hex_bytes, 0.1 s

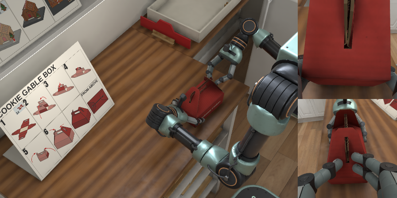R 250 1291 1196, -56 57 -60, -73 0 68, 15, tips 0 -17 145, 12 15 146, -12 16 147. L 156 1367 1093, 53 62 58, 73 1 -68, 100, tips 0 57 147, 12 -63 149, -12 -58 147. Base. Camera 2280, 0 76 65, 100 0 0

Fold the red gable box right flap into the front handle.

800800800800800800DEE8008008008008008008008008008008008008008008002F98008128008007E97FD8007F07FF800800800
